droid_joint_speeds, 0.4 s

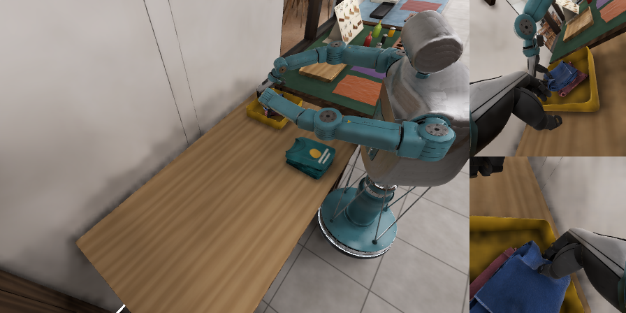R joints 90 38 -91 60 81 -51 12, 669 -298 866, -12 -3 -99, 97 21 -13, 6, tips 14 32 125, 22 51 126, 4 54 127. L joints 91 -9 -81 29 111 -54 -52, 623 -116 935, 4 -16 -99, -22 96 -17, 47, tips 15 -16 124, 21 -78 125, 4 -78 125. Torso joints 264. Base. Camera 493 878 1719, 21 -63 -75, -97 -25 -7

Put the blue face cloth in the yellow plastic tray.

[-0.02, -0.02, 0.01, -0.05, 0.01, 0.02, -0.03, 1.00, 0.000, 0.000, 0.000, 0.000, 0.000, 0.000, 0.000, 0.000, 0.000, 0.00, 0.00, 0.00, -0.01, 0.00, 0.00, 0.00, 0.51, 0.000, 0.000, 0.000, 0.000, 0.000, 0.000, 0.000, 0.000, 0.000, 0.000, 0.000, 0.000, 0.000]
